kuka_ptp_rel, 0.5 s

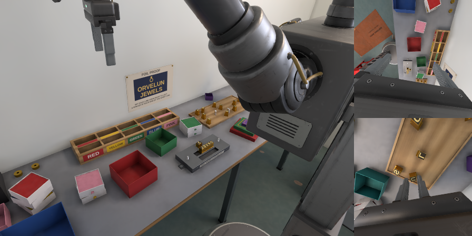R joints 84 52 -124 69 -53 10 -15, 516 -540 69, 0 1 -100, 81 58 0, 22. L joints 158 40 -144 104 -79 44 -151, 447 401 526, 0 0 -100, 96 -27 0, 110. Torso joints 844. Base. Camera -70 665 703, 57 -60 -55, -70 -71 4

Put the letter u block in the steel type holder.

R: PTP_REL {A1 -0.39, A2 -0.28, A3 -0.14, A4 -1.16, A5 0.29, A6 0.61, A7 -0.80}
L: PTP_REL {A1 -0.06, A2 -0.04, A3 0.04, A4 0.01, A5 0.03, A6 -0.01, A7 0.07}
